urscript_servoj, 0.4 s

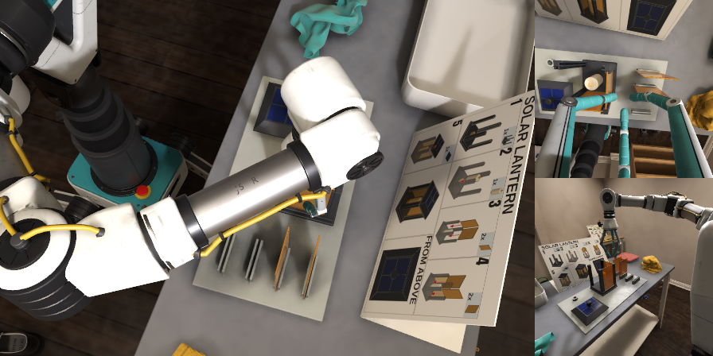R joints 114 35 -98 86 -76 95 -23, 572 -108 206, 0 -2 -100, -29 -96 2, 26, tips 0 -21 199, 16 9 199, -16 10 200. Torso joints 277. Camera 644 -431 1027, -15 36 -92, 91 40 1
servoj([1.9946, 0.6037, -1.7067, 1.4957, -1.3308, 1.6548, -0.3981])
rq_move(217)
set_thumb([0.000, -0.021, 0.199])
set_index([0.016, 0.009, 0.199])
set_middle([-0.016, 0.010, 0.200])
set_torso([0.277])

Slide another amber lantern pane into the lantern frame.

servoj([2.0308, 0.7301, -1.7640, 1.5311, -1.3193, 1.6413, 0.2122])
rq_move(213)
set_thumb([0.000, -0.022, 0.199])
set_index([0.018, 0.010, 0.200])
set_middle([-0.018, 0.011, 0.200])
